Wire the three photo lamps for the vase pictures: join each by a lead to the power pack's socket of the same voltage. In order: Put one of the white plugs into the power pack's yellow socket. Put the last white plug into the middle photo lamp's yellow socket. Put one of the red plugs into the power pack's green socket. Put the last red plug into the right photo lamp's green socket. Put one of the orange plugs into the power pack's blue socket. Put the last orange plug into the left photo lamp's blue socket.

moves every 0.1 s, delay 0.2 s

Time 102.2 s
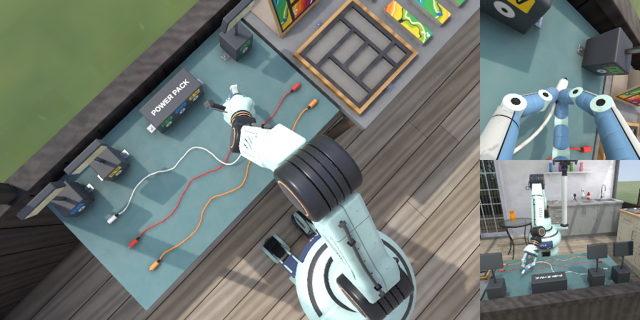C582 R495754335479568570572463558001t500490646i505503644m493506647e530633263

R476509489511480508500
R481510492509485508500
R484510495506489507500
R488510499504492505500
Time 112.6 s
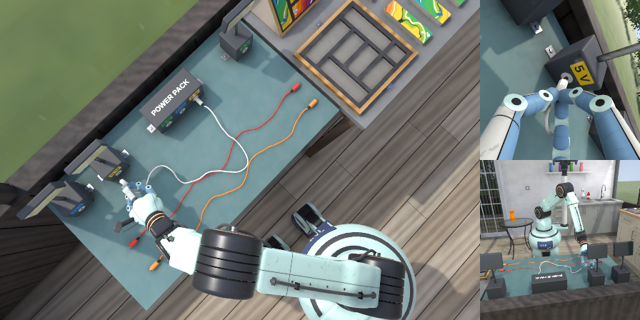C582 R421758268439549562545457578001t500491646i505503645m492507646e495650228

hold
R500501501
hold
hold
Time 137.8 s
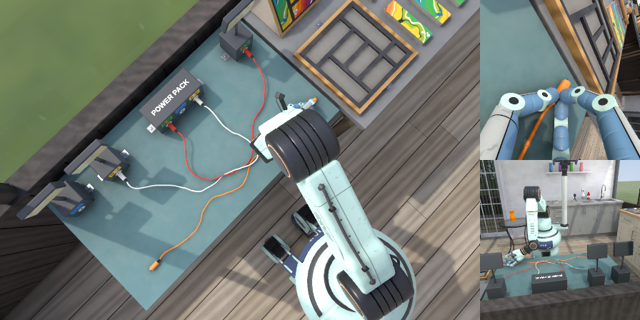C582 R558768333558554561581458460003t500490645i507504644m492506646e530649278

R478481493494489504500i499500500
R470482492492484505500
R462483490491480506500t500503499i498499499
R458486489490478506500t500504499i497499499m505495497
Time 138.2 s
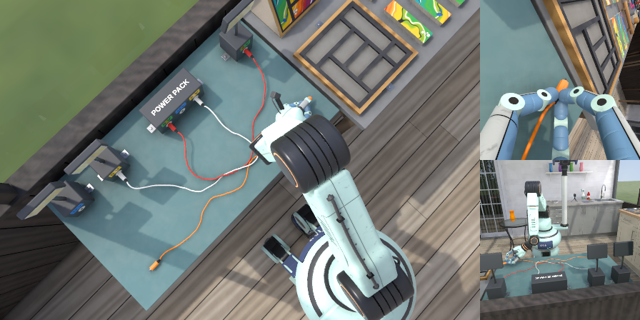C582 R550761331547560564588460474003t500489646i506503644m492506646e532638270

R454489489490476504500t500505498i496498498m506495496
R453492488491475503500m507494496
R452494488494475502500t500505498i496498498
R450495489496475501500
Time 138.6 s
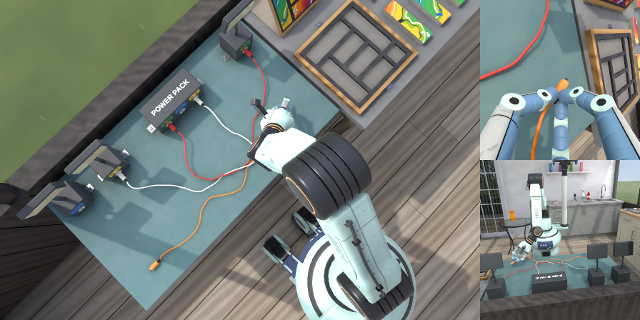C582 R530756327520572566593465510002t500490646i506503644m492506646e535628260

R449497489499474500500
R450499489503474501500
R451501489506475502500
R451503490508475503500
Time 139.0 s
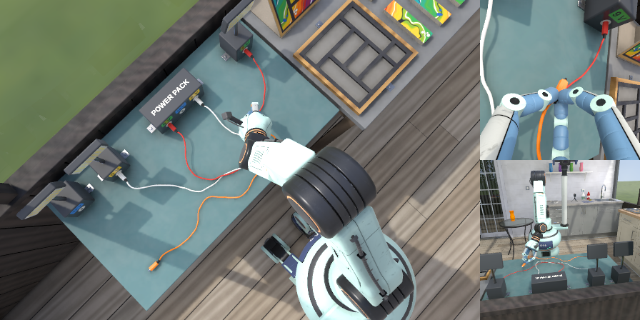C582 R508754322494575566582466545001t500490646i505503644m492506646e532627256

R453505492511476505500
R454507492512477507500
R459508493511480508500
R465509495510483508500
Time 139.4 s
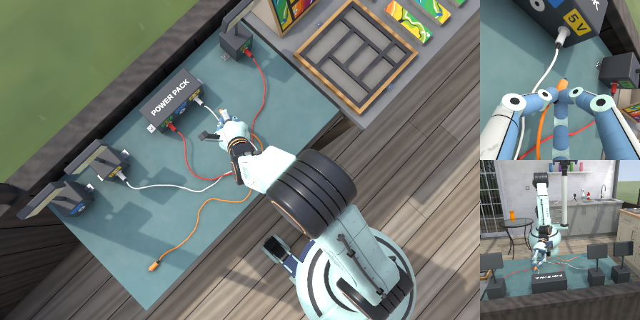C582 R487755319467564569564461567001t500490646i505503644m492506646e525633258

R473510497508487507500
R479511499507490506500
R485510501505493504500
R491509502
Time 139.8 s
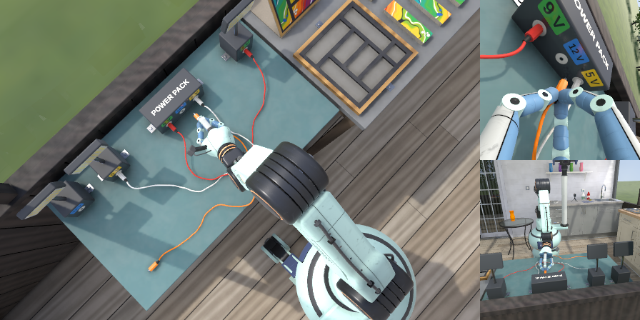C582 R472758317446551567551457574001t500490646i505503644m492506646e519643263

R496506502500499501500t500504498i498499499m505496497
R499502500500499501500
hold
hold
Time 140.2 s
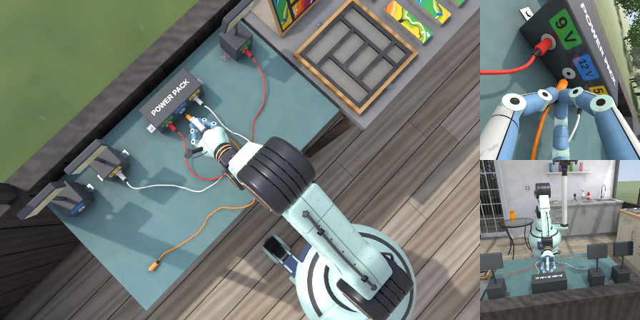C582 R468761317441547566549456575002t500490646i506503644m492506646e517647265

R498501502501502501500
R496501503502503502500
R495500504502502502500
R496499504
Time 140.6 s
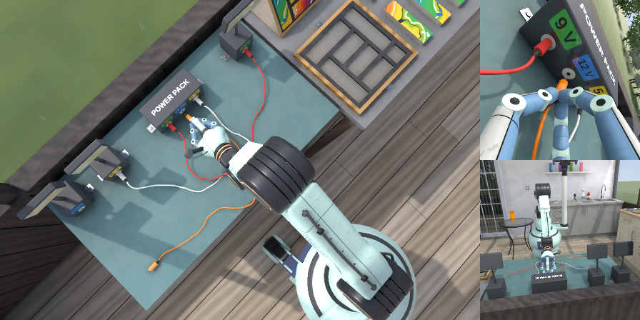C582 R468761318442546567551456574002t500490646i506503644m492506646e516648265

R496500504
R495500505
R493500506501500501500
R491500508502500502500
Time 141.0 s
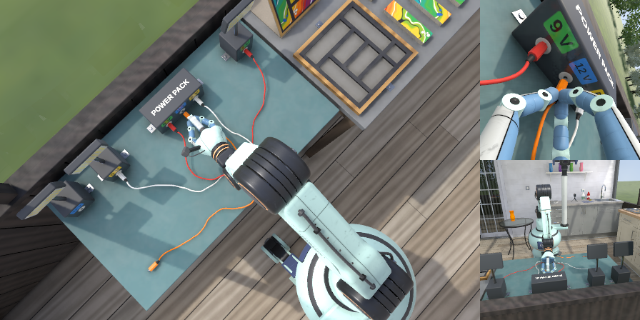C582 R466761320442544568552455573002t500490646i506503644m492506646e516649265

R490502510504500504500t500504498m506495496
R489502511506500505500i497499499
R491502509505500504500
R493500507m507495497
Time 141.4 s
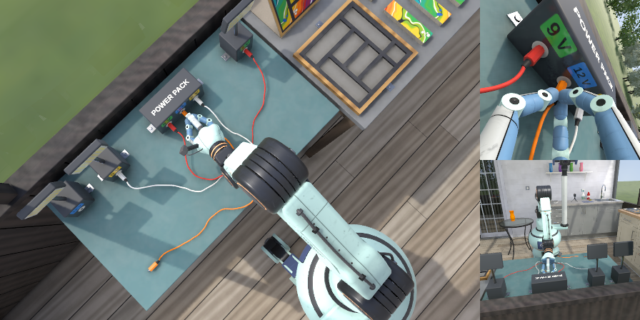C582 R464761322441540570554455571001t500490645i505503644m492506646e514653267

R497500503
R502499499
R502500499
hold
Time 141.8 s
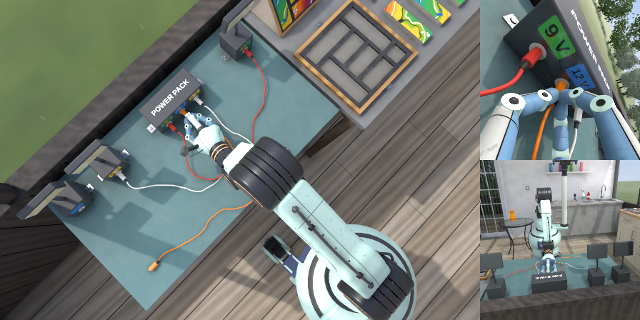C582 R464761321440536571555454570002t500490645i505503644m491506646e514653267

Rt500505498
Rt500504499i499499499m505495497
Rt500503499i500500499m504496498
R501499499t500501499i502501500m502497498
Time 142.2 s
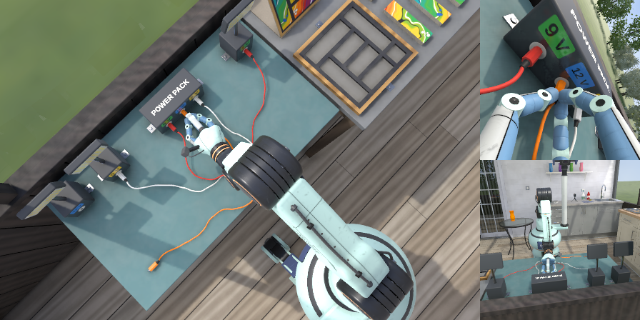C582 R465761321440536571555454570002t500490646i505503644m492506646e513654267

R501497499t500498500i504503501m499499499
R501493495498499499500t500496500i506504502m496501500
R501490490497496497500t500496501
R501488483494492494500
R499487477492489491500
